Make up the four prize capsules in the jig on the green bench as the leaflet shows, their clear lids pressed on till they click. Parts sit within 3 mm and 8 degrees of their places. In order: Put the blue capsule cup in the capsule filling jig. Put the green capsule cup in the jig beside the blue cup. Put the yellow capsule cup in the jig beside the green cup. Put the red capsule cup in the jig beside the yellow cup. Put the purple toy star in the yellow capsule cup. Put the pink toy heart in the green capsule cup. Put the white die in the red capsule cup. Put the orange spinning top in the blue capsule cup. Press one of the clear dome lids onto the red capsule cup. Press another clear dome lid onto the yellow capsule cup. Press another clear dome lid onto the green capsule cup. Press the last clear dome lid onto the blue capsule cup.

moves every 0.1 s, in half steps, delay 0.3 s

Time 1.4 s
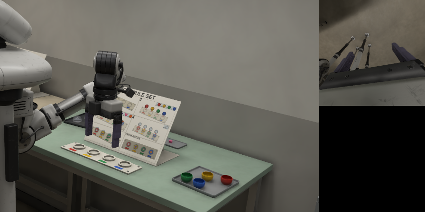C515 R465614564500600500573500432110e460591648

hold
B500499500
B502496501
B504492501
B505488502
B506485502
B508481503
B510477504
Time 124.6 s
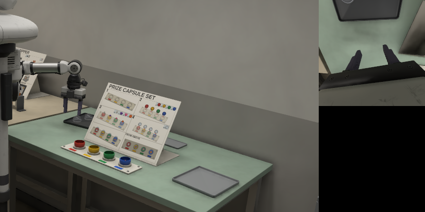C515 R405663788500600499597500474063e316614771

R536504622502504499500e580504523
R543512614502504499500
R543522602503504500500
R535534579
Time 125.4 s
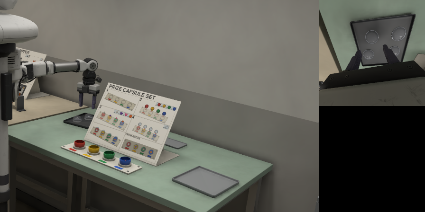C515 R418670836500600499595500468063e348615779

hold
R502500499500502500500
R502500499
hold
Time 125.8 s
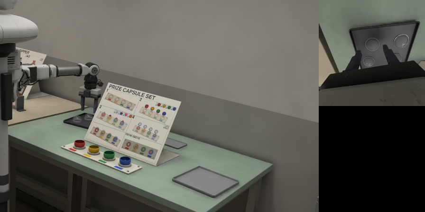C515 R419674837500600500595500468063e350617779

hold
R500500500
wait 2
R501516502
R503532500
R503540500
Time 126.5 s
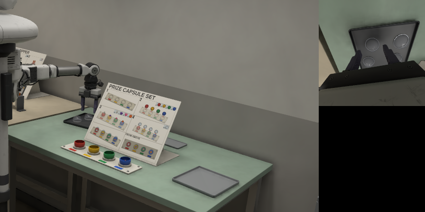C515 R419674837500600500595500467063e350617779

R501536502
R500526500
R499514498
R500506500
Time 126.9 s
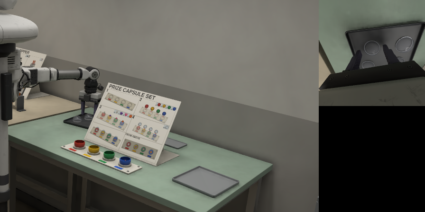C515 R419681837500600500595500467063e350620779

hold
hold
R500500500500500500477
hold
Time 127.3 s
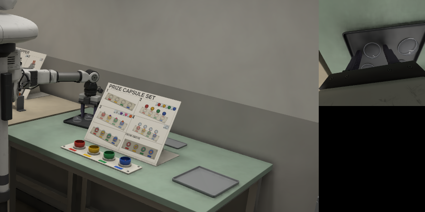C515 R419683837500600500595500467063e350622778

hold
hold
hold
hold
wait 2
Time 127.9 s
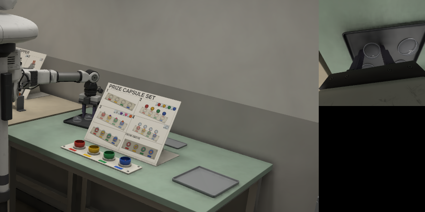C515 R419683837500600500595500467046e350622778

R500480497
R499458493
R496436483
R491426466
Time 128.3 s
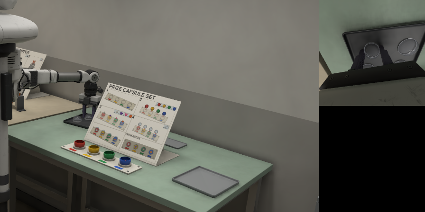C515 R419682837500600500595500467043e350621778

R483430437
R476444406
R470466388e416498485
R469486378
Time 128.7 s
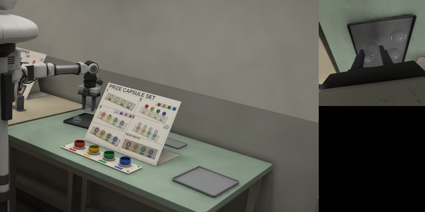C515 R418669831500600500595500467043e346615779

R471500377
R475500376
R480500375
R486500373
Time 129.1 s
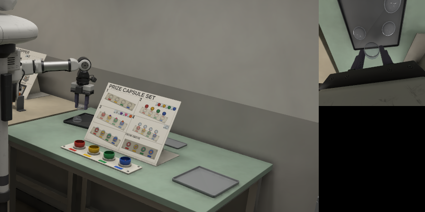C515 R411663807500600501595501467043e329613776

R493502373
R501502374
R513502375
R523500374
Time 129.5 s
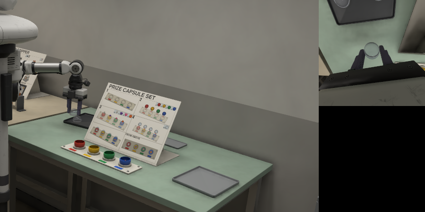C515 R407663780500600501595501467043e318614772

R535500377e562502523
R546502381
R552508389
R554512401
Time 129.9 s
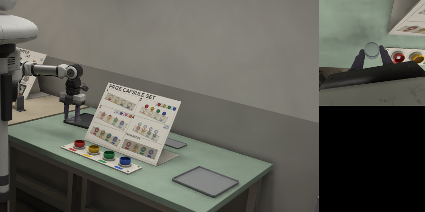C515 R410663753499600501595501467043e321613773

R548522423
R538530444
R523530468
R512524486
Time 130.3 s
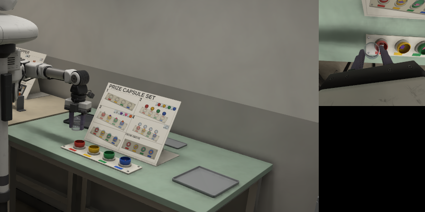C515 R421665730499600500594501467043e342612778

hold
R500504500502500499500
hold
R500500500
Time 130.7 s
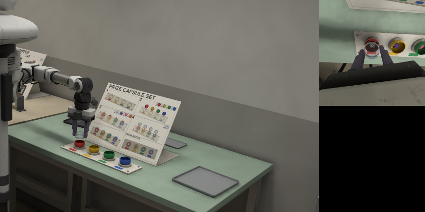C515 R425671724499600499595500467044e353614779

hold
hold
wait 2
R500514500
R500526500
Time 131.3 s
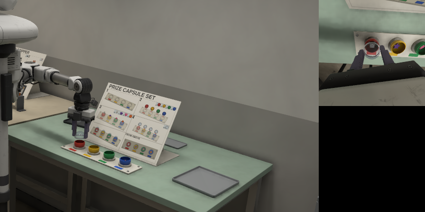C515 R425671724500600500595500467047e353614779

R500522500
R500512500
R500504500
hold
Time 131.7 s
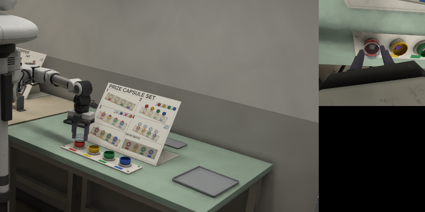C515 R425674724500600500595500467047e353616779

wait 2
R500502500
R500504500
R500504500
hold
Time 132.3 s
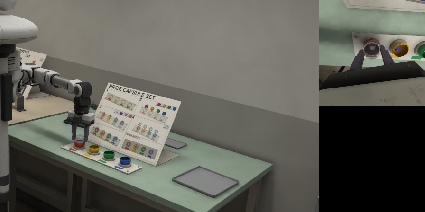C515 R425675724500600500595500467047e353616779

hold
R500502500
R500504500
R500506500
R500508500
R500512500
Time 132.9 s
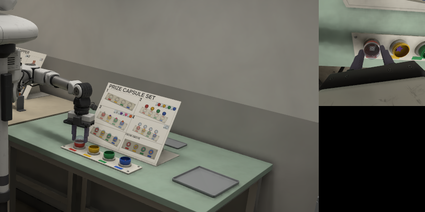C515 R425676724500600500595500467047e353617779

R500514500
R500518500
R500520500
R500518500
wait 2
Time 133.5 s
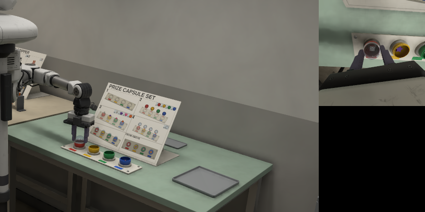C515 R425676724500600500595500468048e353617779

R500516500
R500518500
hold
hold
hold
